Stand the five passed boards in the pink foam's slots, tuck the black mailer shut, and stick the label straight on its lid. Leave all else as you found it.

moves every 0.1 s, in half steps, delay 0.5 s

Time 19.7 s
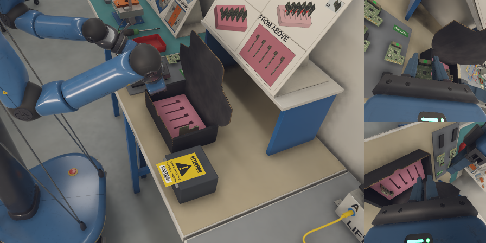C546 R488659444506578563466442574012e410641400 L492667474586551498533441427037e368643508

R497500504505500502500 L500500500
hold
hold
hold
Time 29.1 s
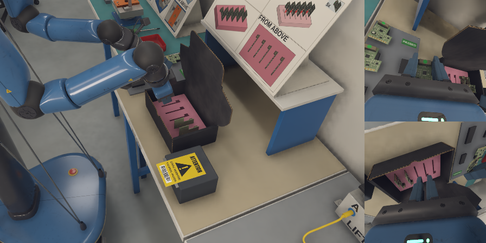C546 R495666437515589543462465586012e412641401 L497671484581558510537462415037e374643505

R479486533529500513500 L497492472483500493500
R485494528525500510500 L498496483489500496500
R490498521517500507500
R495500512511500504500
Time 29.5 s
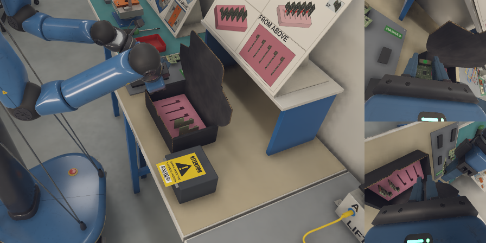C546 R488658445506578563467442575012e410641400 L496667473586550497532440427037e372643506

R497500504505500502500
R500500500
hold
hold
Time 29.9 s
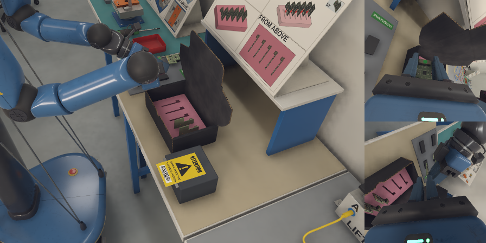C546 R484657451500565576472427563012e408642399 L496666469588547493530433432037e371643506

R499502503
R497508508
R498512514499498498500
R498516519
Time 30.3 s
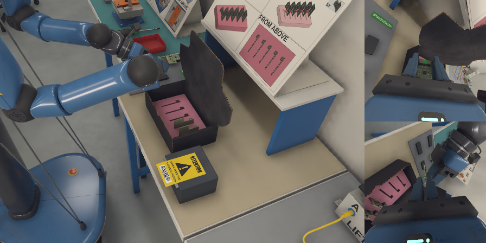C546 R484657452500564577473426561012e408642399 L496666469588547493530433432037e371643506

R499516521
R499516521
R499514516
R499510512
hold
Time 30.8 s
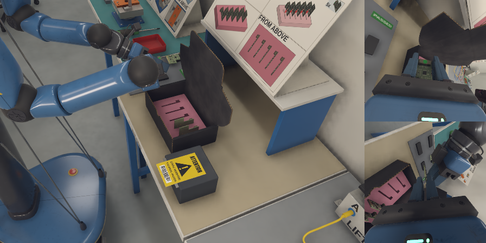C546 R484659454500564577472426561012e407642400 L496666469588547493530433432037e371643506

hold
R500498500500500500488
hold
R500500500
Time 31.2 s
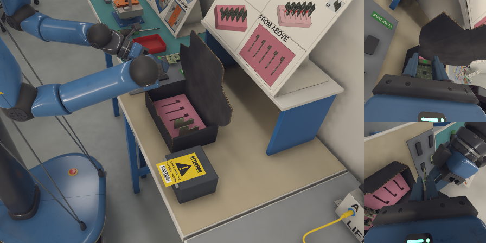C546 R483662458499564577472426561012e407642400 L496666469588547493530433432037e371643506

hold
L500500500500500500515
hold
hold
hold
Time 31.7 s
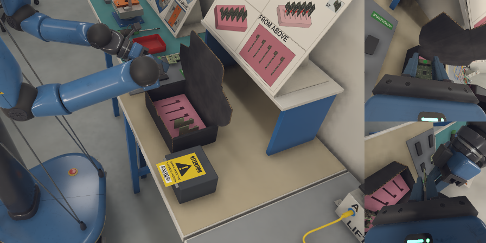C546 R483662459499564577472426561004e407642400 L496666469588547493530433432037e371643506

hold
hold
L498498501
R499500498 L494492505
R501502497 L491486513502500499506
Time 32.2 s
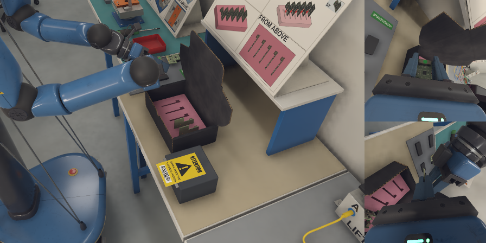C546 R484663459499564577472426561002e407642400 L496666469588547493530433432049e371643506

R504504494497500499500 L487482527505500502500
R506506490494500496500 L485484541509500504500
R513508485485500492500 L487500555517502507500
R517508480475500490500 L491516563525502510500
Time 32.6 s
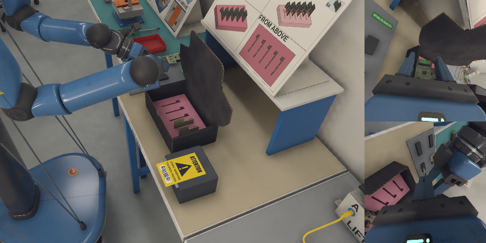C546 R483663458499564577472426561002e407642400 L495665469588547493530433432052e371643507

R521508476470500488500 L494524568530502512500
R525508474469500487500 L495526570531502513500
R525506474466500486500 L493528571531500513500
R524506472465500484500 L493528571531500513500
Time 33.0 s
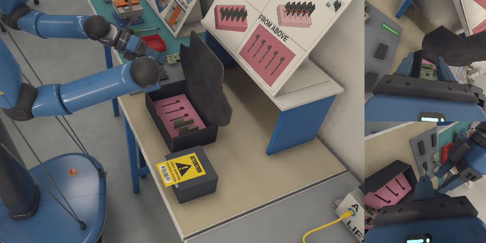C546 R485664456501568573470431565002e407642400 L492663478587550496532440427058e367643508

R523506470465500484500 L493528571531502513500
R523506470466502486500 L492528569531502513500
R524506472466502486500 L493530566530502512500
R524506472466500486500 L494536564525500510500
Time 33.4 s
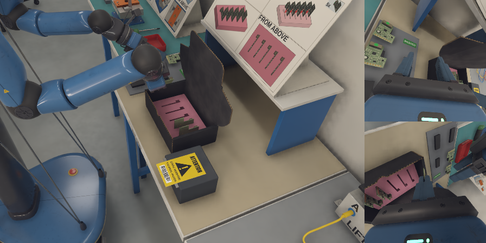C546 R490666450509584554464452580002e411641402 L491669493581558508535462415058e365643507

R523510470471500487500 L494542555519500506500
R521518471477500489500 L493544544514500506500
R517532471483500493500 L493536530509500504500
R512542474491500496500 L496524520505500502500
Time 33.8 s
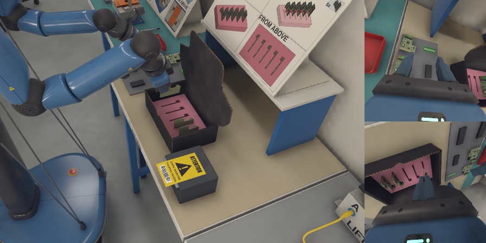C546 R496668444520593531460479589002e412641404 L489675509576562520536487408058e365643506

R508536480 L497512508
R505526488
R504512494 L500500500
hold
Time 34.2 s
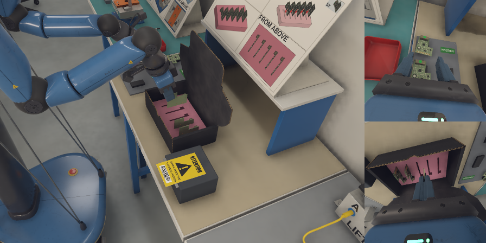C546 R501672438527595513459499591002e413641405 L488684519573563527536499407058e365643505

hold
R498500501
hold
hold
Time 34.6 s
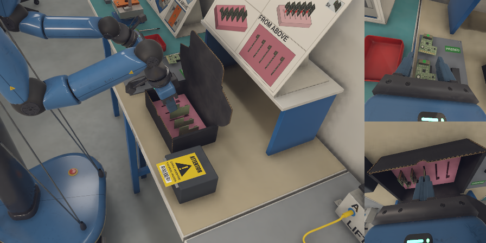C546 R502678434528595512459500591002e412641404 L488686520573563528536500407058e365643505

R500500500 L502500499
R498504501 L504504498
R498508501501500502500 L505506497
R498510501 L505506497
R500508500 L505506497
R500508500 L505506497
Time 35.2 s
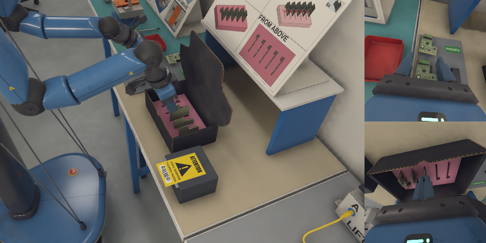C546 R502678435528595512459500591002e411641404 L488686520573563528536500407058e366643505

R500508500 L505506497
R500510500 L504506496
R500508500 L504506496
R503508501 L504508498
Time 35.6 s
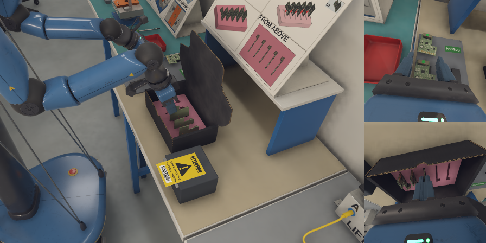C546 R502680435527595513459500591002e411641404 L489688519573563528536500407058e367643505

R505508502 L500510500
R506506504 L498510501
R504506503 L500508500
R503506501 L500508500
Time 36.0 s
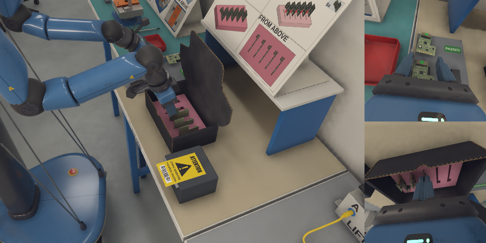C546 R502682435527595512459500591002e411641404 L490689519573563528536500407058e368643505

R501506502 L500506500
hold
hold
R500502500500500500514 L500500500500500500470
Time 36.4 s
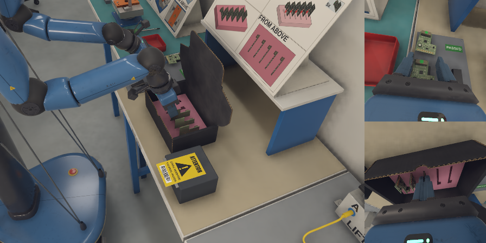C546 R503684435527595512459500591002e412641404 L490691519573563528536500407058e369643505

R500502500500500500510
hold
hold
hold
hold
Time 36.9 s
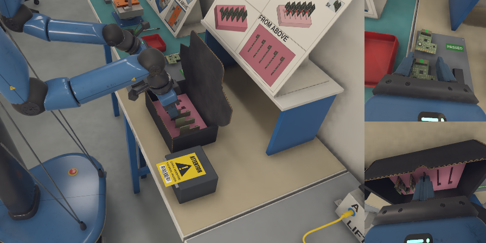C546 R503685435527595512459500591002e412641404 L490692519573563528536500407058e369643505

hold
hold
R500496500 L500498500
R500488500 L500490500
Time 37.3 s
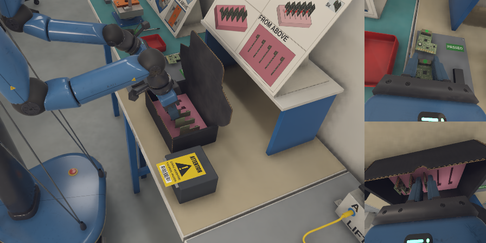C546 R503685435527595512459500591012e412641404 L490692519573563528536500407037e369643505

R500476500 L500478496
R495462503505500502500 L500464487495500498500
R489452505509500504500 L503454474488500495500
R483454511517500507500 L504450458480498492500
R477460516525500510500 L504450446472498489500
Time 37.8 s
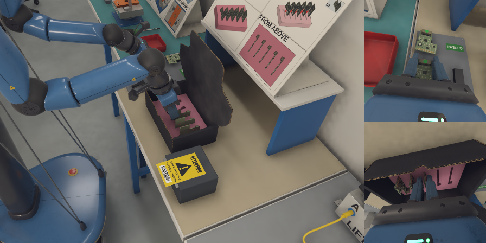C546 R503684435527595512459500591012e412641404 L491691519573563528536500407037e369643505

R472466516529500513500 L507452438470498488500
R471466519530500514500 L509454433469498487500
R471466519530500514500 L508458427469498487500
R471466519531500513500 L508466422469498487500
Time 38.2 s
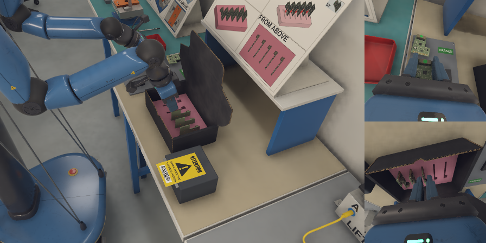C546 R501675437525595520460492591012e413641404 L491682513575562523536491407037e367643505

R470466520531500513500 L509474415469498487500
R470466520531500513500 L511480410469498487500
R472468521531500513500 L509484411471500487500
R473472522531498513500 L508486418474500488500
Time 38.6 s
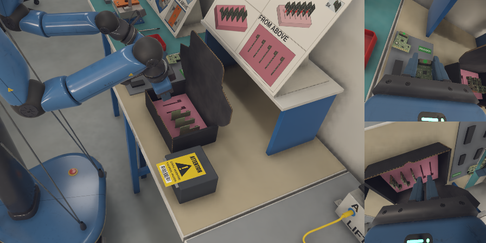C546 R495667441515590540462468587012e412641402 L492672498580559510536465413037e367643506

R477482525529498513500 L505490439479500493500
R482492527526500512500 L503492461487500496500
R489496523521500510500 L502496481494500496500
R493498517514500506500
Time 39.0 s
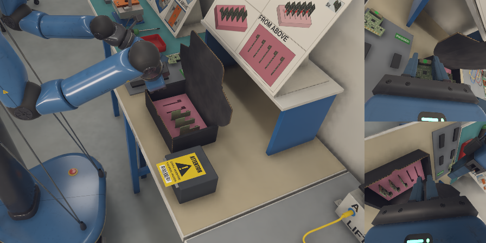C546 R488659445507579561466444576012e410641400 L495667479586551499533443425037e369643507

hold
L498500501
hold
hold
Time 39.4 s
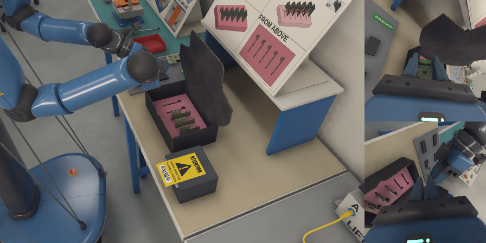C546 R484657451500566575472428563012e408642399 L496665469588547494530433432037e372643506

R500504504
R500508509502500499500
R498512514
R498514519
R499516521
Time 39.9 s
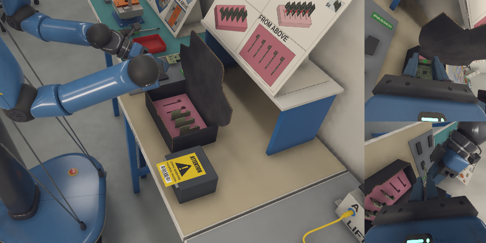C546 R484657452499564577472426561012e408642399 L496665469588547493530433432037e371643506

R499518521
R499514516
R499508512
hold
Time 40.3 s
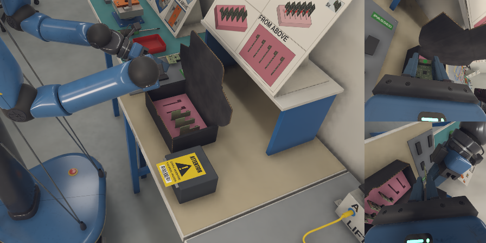C546 R484659455500563578472425561012e407642400 L496665469588547494530433432037e371643506

hold
R500500500501500502488
hold
hold
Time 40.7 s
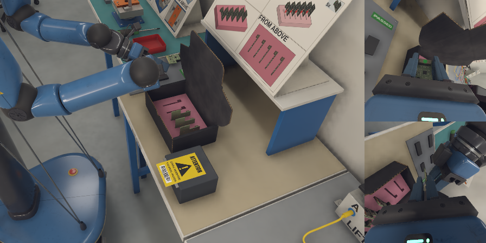C546 R484662459499563577472425561012e407642400 L496665469588547493530433432037e371643506

hold
hold
hold
L500498500498500501515
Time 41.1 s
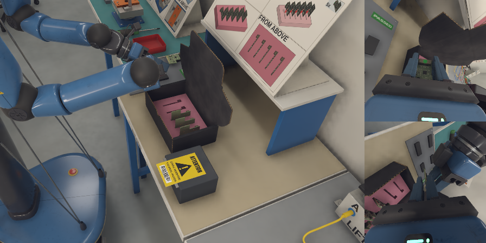C546 R484663459499563578473425560012e407642400 L496665469588547493530433432037e371643506

hold
hold
hold
hold
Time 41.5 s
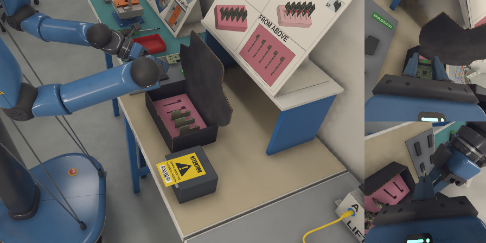C546 R484662459499563578472425560003e407642400 L496666469588547494530434431037e372643506

hold
L498500501
R499500498 L495492507
R501502497 L491486513502500499506
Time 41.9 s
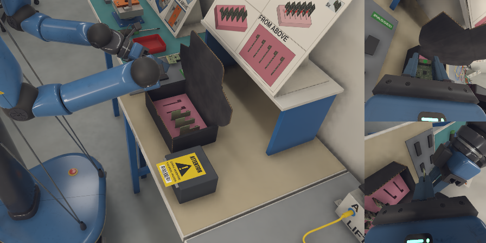C546 R484663459499563578473425560003e407642400 L496665469588547493531434432049e372643506

R503504496497500499500 L492484529505500502500
R504504494494500496500 L496486547511502504500
R509504491487500493500 L506498562519504506500
R514506488480500492500 L517516574525504510500
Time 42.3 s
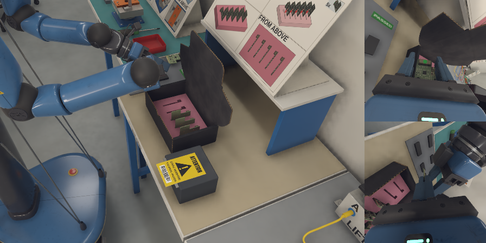C546 R484663459499563578473425560003e407642400 L495665469588547493531433432052e371643507

R518506487474500488500 L524524580530504512500
R520506486469500487500 L528528582532504511500
R519504484469500487500 L526528583532506511500
R519504484469500487500 L526528583533506513500
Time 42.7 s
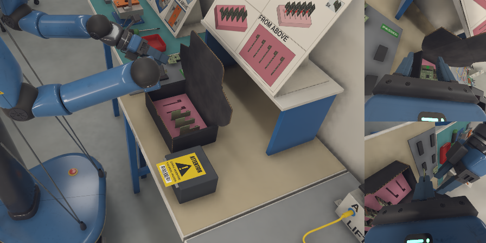C546 R485664457501567574471429564003e407642400 L495663479586550496531440426058e369643507

R519502484469500487500 L526528583533504513500
R519502484469500487500 L526528583530504512500
R519502484469502487500 L523532578528504511500
R521502483469502487500 L521536570525504510500
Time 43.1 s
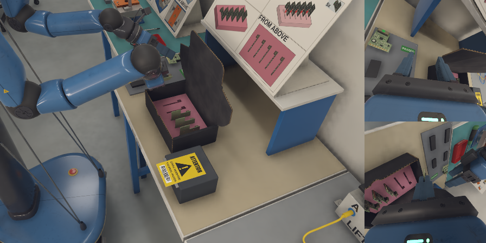C546 R489665454508581558465448578003e410641402 L500669497582557505532462413058e373643505

R521502483469500487500 L517542561520502508500
R519504484471500487500 L512544550513502504500
R514514484477500489500 L508534534510502502500
R512528483483500493500 L504522521505500502500
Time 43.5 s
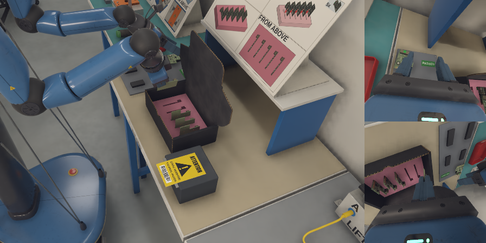C546 R493666450517591537461472588003e412641405 L506676516577562516531486406058e381643505

R508540485491500496500 L500510509
R507548487496500497500
R504540489
R501526493
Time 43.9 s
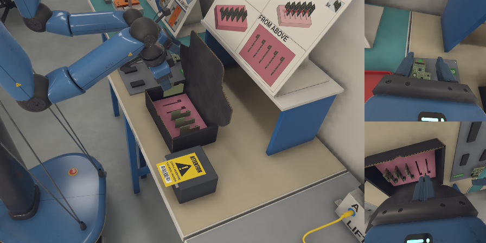C546 R498667446526595517460495591003e414640407 L509685527575563522529499404058e386643506

R501512497
hold
hold
hold
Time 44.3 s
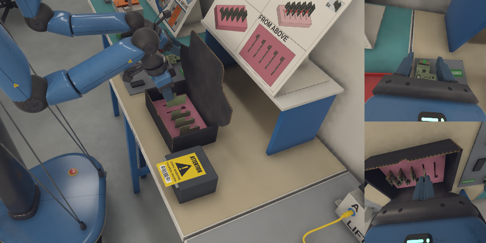C546 R499677444528595512460500592003e411641406 L509686528574563522529500404058e387643506

hold
R498502501 L502500499
R499504503500502500500 L503504501
R499508503 L504506500
R499508503 L504508500502500499500
R498510501 L504508500
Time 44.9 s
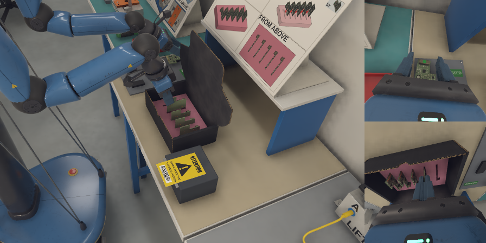C546 R499678443528595513460500592003e411641406 L509686528574563522529500404058e387643506

R500510500 L504508500
R500510500 L504508500
R500510500 L503510501
R500510500 L503510501
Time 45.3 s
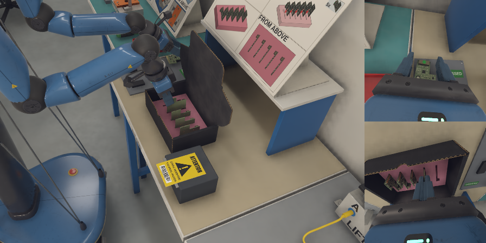C546 R499680444528595512461500592003e411641406 L510687528574563523529500404058e388642506

R499510498 L500510500
R499508498 L498510501
R500508500 L500508500
R500506500 L500504500
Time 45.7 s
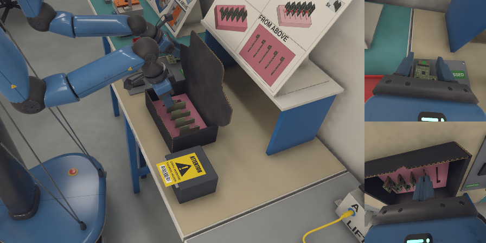C546 R499682444528595512461500592003e410641406 L511690528574563523529500404058e389642506

hold
hold
hold
R498500501498500501515 L500500500500500500470
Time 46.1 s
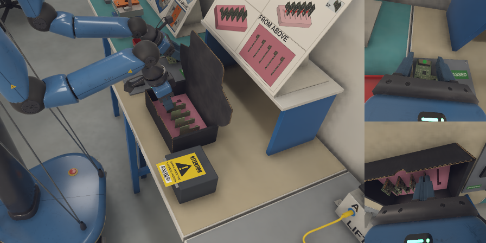C546 R499685444528595512461500592003e410641406 L511692528574563523529500404058e389642506

R498500501498500501509
hold
hold
hold
hold
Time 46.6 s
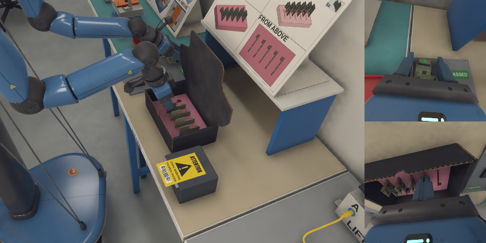C546 R499685444528595512461500592003e410641406 L511692528574563523529500404058e389642506

hold
hold
hold
hold
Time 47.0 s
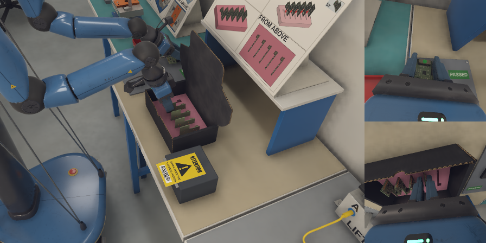C546 R499685444528595512461500592012e410641406 L511692528574563523529500404037e389642506

R500494500 L500494500
R500482500 L499484498
R498468501503500501500 L496468488496500500500
R496456500508500503500 L493454472489498496500
R489454501514500506500 L487448453480496492500
R484458504521500510500 L482446433472496489500
R479462504526500512500 L479446423470496488500
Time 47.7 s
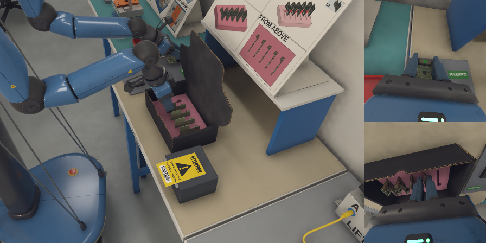C546 R499683444528595512461500592012e410641406 L511691528574563523529500404037e389642506

R478464504529500513500 L479450417467494487500
R478466504531500513500 L478458411467494487500
R478466504531498513500 L476468407470496488500
R476466505531498513500 L475476405470496488500
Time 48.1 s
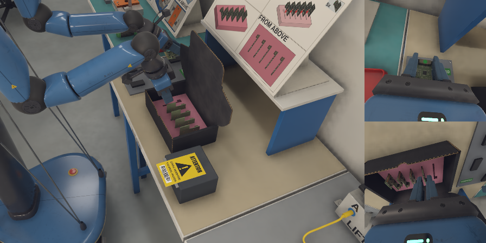C546 R497674444524595522461489591012e411641405 L509680518577562516531485406037e384643505

R477464507531500513500 L473482402470496488500
R479466506530500514500 L473486402472496489500
R479470508530500512500 L475486405473496491500
R480478514530500512500 L480488420478498491500
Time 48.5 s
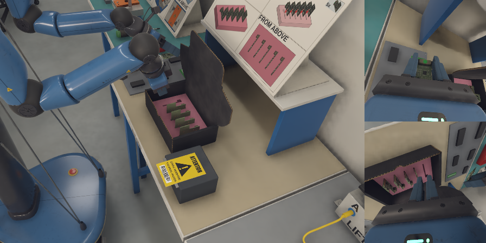C546 R492666445514589543463464586012e411641402 L504670498582557505533460414037e376643504

R482488522529498513500 L486492445484498495500
R486494525523498511500 L491496469490498498500
R491498518517500507500
R495498512511500504500
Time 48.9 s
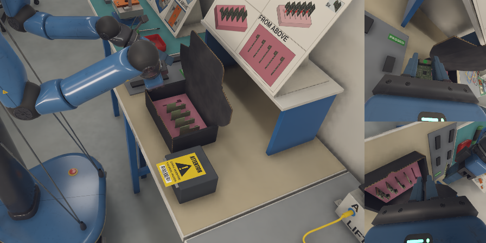C546 R487658447506577563467442574012e409642400 L498667477587550497532440426037e372643506

hold
hold
hold
R501504502501500502500
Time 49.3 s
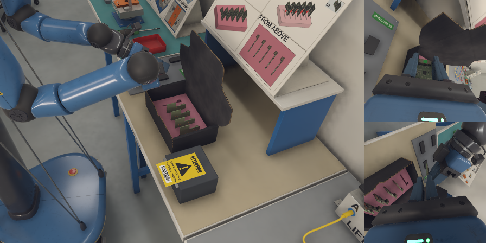C546 R484657451500565576472427562012e408642399 L496665469588547494531434432037e372643506

R502510508
R501514515
R500514518501500502500
R498516519
R499516521
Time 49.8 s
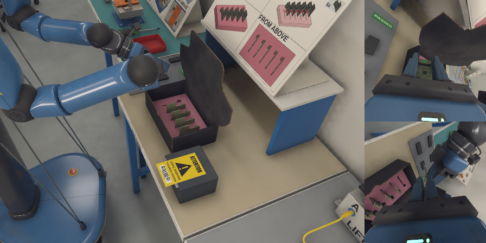C546 R484657452499564577472426561012e408642399 L496665469588547494531434432037e372643506

R499514516
R499508512
hold
R501500502
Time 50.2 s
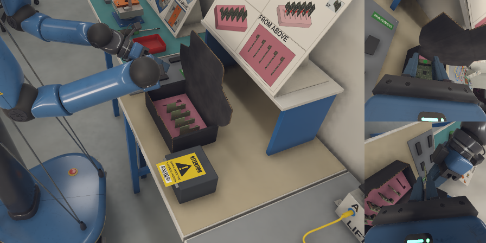C546 R484660455498563578473425560012e408642400 L496666469588547494531434432037e372643506

R500500500500500500488
hold
hold
hold
